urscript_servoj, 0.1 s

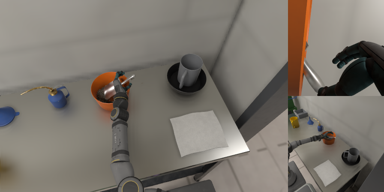R joints -70 92 -86 79 -40 7 80, 696 156 147, 66 -65 -38, 73 45 51, 50, tips 12 8 105, 18 71 105, 4 71 105. Torso joints 567. Camera 75 217 963, 52 -13 -84, -24 -97 0
servoj([-1.2214, 1.5997, -1.4968, 1.3705, -0.6953, 0.1255, 1.4001])
rq_move(96)
set_thumb([0.012, 0.008, 0.105])
set_index([0.018, 0.071, 0.105])
set_middle([0.004, 0.071, 0.105])
set_torso([0.567])

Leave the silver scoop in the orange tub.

servoj([-1.3716, 1.4851, -1.5048, 1.5399, -0.7290, 0.1082, 1.3318])
rq_move(97)
set_thumb([0.012, 0.007, 0.105])
